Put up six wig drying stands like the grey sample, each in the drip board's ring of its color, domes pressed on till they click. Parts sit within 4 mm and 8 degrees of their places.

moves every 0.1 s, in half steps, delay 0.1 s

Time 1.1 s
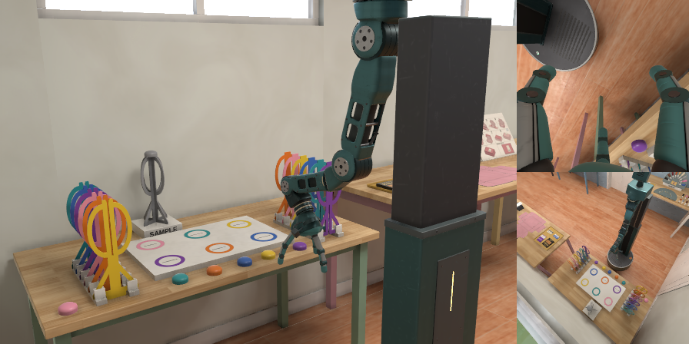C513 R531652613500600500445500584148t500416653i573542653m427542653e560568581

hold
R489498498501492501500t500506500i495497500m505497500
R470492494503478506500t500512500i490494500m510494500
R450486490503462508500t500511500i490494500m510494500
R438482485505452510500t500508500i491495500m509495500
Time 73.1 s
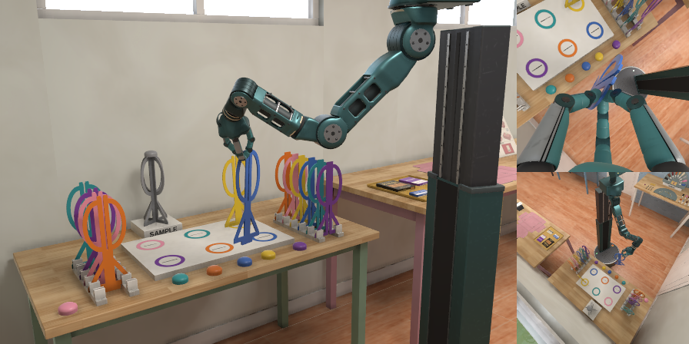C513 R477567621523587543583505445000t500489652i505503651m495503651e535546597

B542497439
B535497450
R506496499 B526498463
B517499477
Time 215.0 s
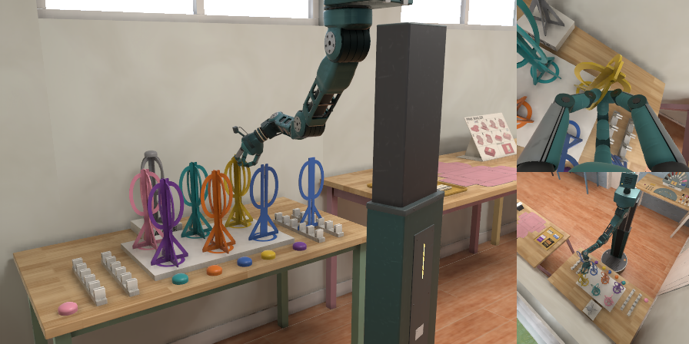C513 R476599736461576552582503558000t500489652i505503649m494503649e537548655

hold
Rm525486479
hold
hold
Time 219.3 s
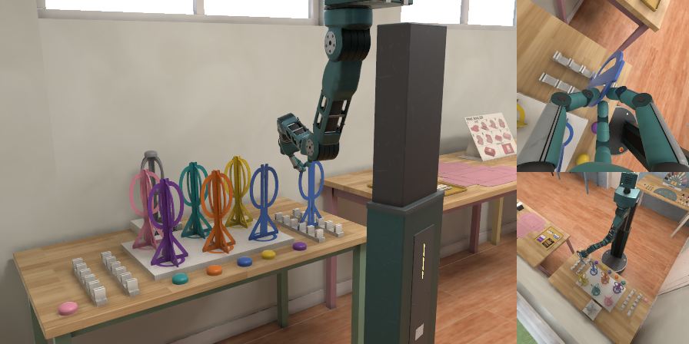C513 R538600726548582532556500417011t500486652i511507652m488507652e545564632

Rt500504500i496498500m504498500
Rt500499500i495497500m504498500
Ri495497500m500500499
Rt500501500i496498499m501500500
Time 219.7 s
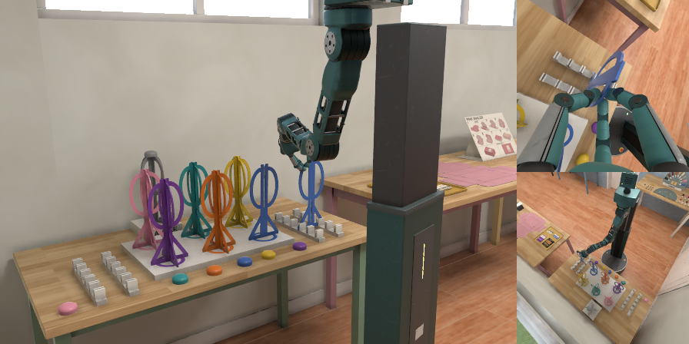C513 R538600725548582532556500417006t500486653i508505654m491505652e545564632

Rt500513495i487492491m512493493
Rt500522488i476486480m524486483
Rt500528481i469482470m530482473
R500498500t500527482i470483472m528484475
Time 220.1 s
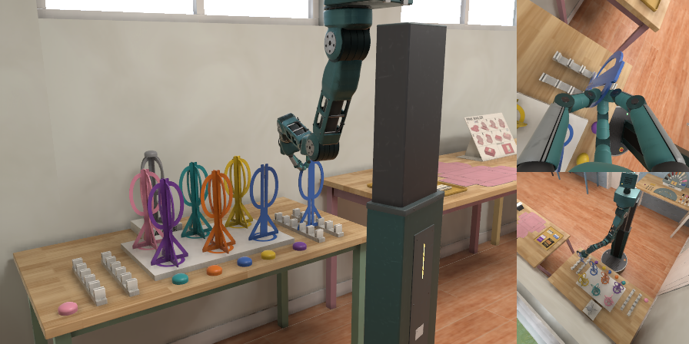C513 R538600725548582532556500417000t500489652i506503652m494503651e545564632

R500482500
R500464500m528484476
R498450501i471483473
R500446500
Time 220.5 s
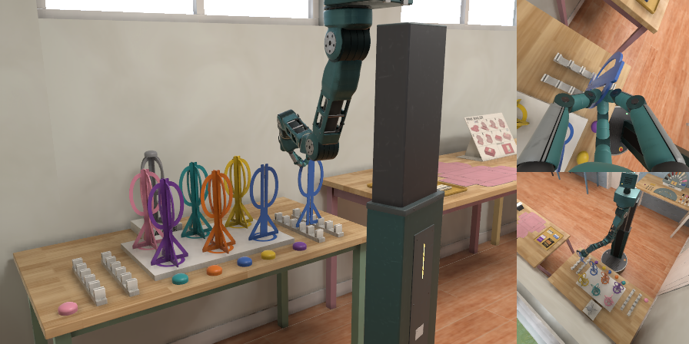C513 R538594726548582532556500417000t500489652i505503651m494503650e545564633

R500442500499494498500
R503442500499488498500
R503452500499486498500
R503464500499488498500
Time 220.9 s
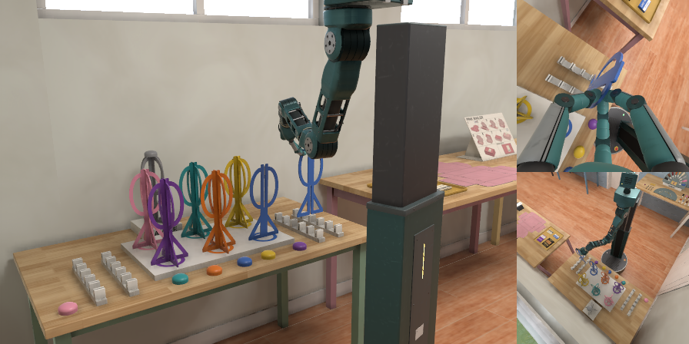C513 R538583726546582535562499421000t500489652i505503651m494503650e544563635

R500480500
hold
hold
hold
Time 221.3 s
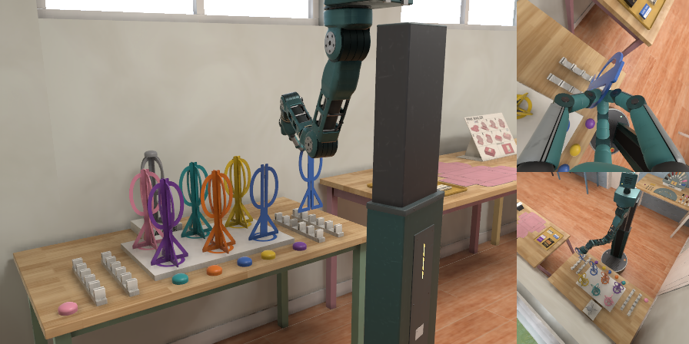C513 R538580726545581536564499423000t500489652i505503651m494503650e544562636

B498500503
B493500513
B485500527
B477499541
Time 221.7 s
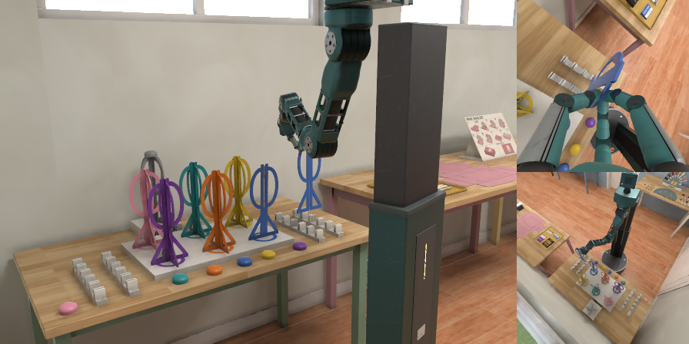C513 R535581723544582538567498425000t500489652i505503651m494503650e545562633

R501496494 B470499553
B465498562
R502496495 B461498570
R501498497500498500500 B458497575
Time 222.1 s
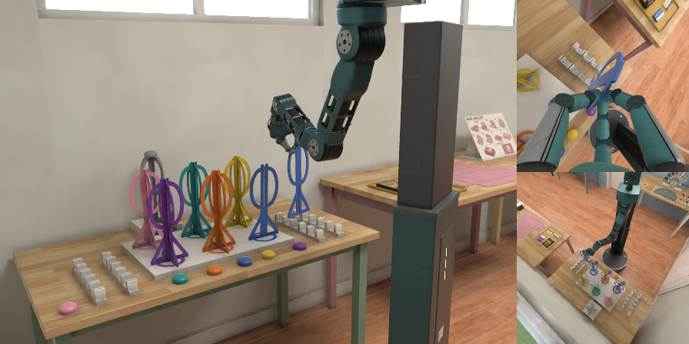C513 R522580705537581545578499438000t500489652i505503651m494503650e548562619

B457497577
R501500502 B458497576
B460497572
B464498565
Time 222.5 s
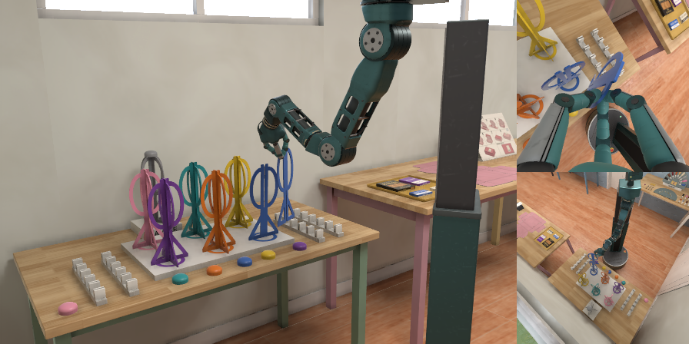C513 R512580680526581552590499457000t500489652i505503651m494503650e555562602

B469498555
B476499543
R498502504 B484499530
B492500515
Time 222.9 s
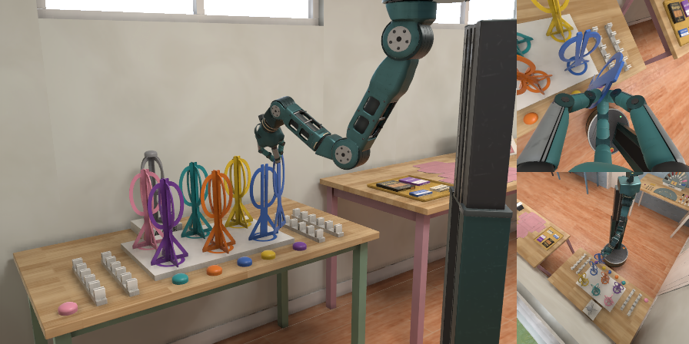C513 R509580665519581555595499469000t500489652i505503651m494503650e561562593

R498502504500502500500t500527482i471483474m528484475
hold
hold
hold
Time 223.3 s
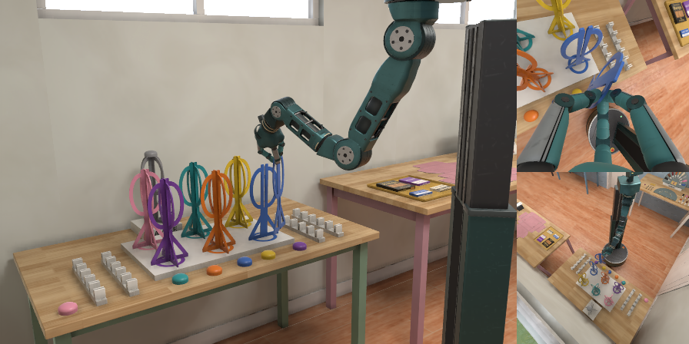C513 R508580665519581555595499469000t500489652i505503651m494503650e562562593

hold
hold
hold
hold
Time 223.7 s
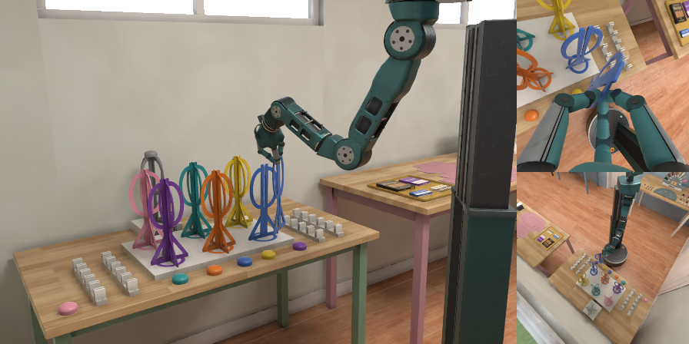C513 R508580665519581555595499469000t500489652i505503651m494503650e562562592

R490478500500490500500
R482450501500480502500
R472418503498468504500
R468400503496458504500
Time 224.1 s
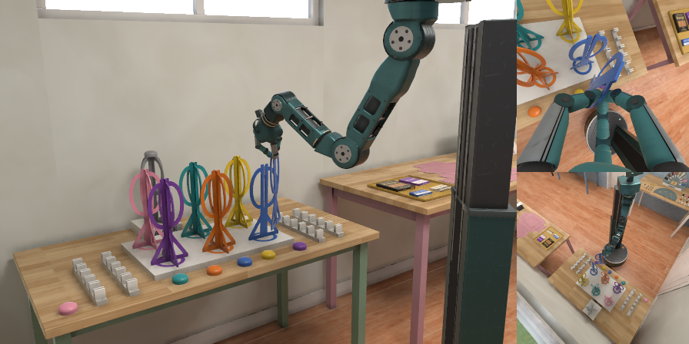C513 R504571665510582556598500482000t500489652i505503651m494503650e559560595

R464384503494452506500
R464380501490452508500
R466382507490452508500
R473386519492456508500
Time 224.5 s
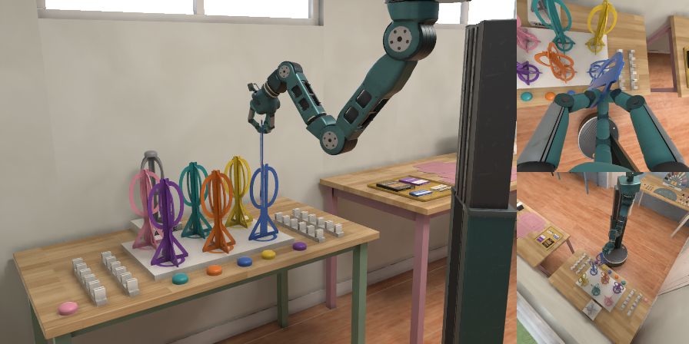C513 R496547665487584552599505516000t500489652i505503651m494503650e552550609

R486394543498460508500
R500402566506464504500
R517412585510468500500
R529422593512472498500i472484475
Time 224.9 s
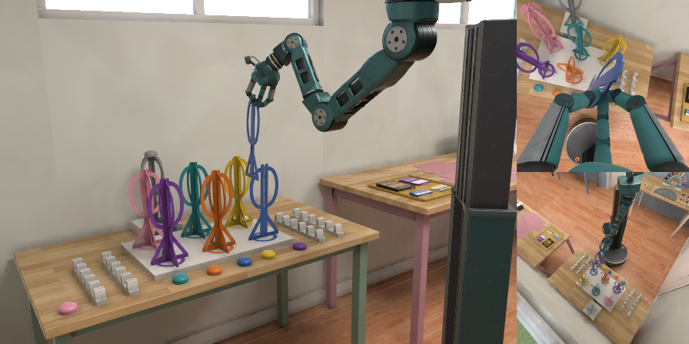C513 R495527677472583549591506541000t500489652i505503651m494503650e550535626

R533440591510476496500
R533460579508480496500
R524484557506486496500
R517500537504492498500
